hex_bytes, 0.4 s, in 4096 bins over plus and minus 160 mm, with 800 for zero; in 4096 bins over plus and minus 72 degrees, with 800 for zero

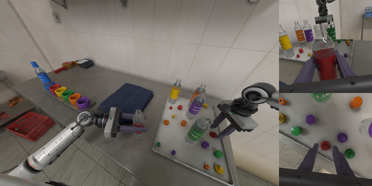R 398 460 240, 0 100 0, 0 0 100, 43. L 20 397 245, 98 17 2, 2 0 -100, 51. Base. Head 14 40. Camera 506, 0 64 77, 100 0 0

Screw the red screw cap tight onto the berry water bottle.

7F27FB94E800800800A958008008008008008009C8800800800800800
